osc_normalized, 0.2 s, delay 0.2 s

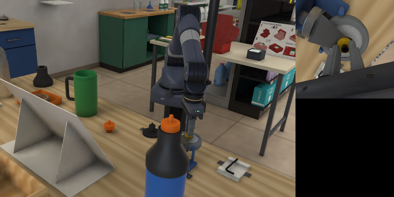R 621 172 913, -1 0 -100, -91 -42 1, 18. Base. Camera 1564 264 1438, -88 -24 -40, -28 96 5

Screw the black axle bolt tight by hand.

[0.000, 0.000, 0.000, 0.003, 0.001, 0.668, 0.68, 0.000, 0.000, 0.000]
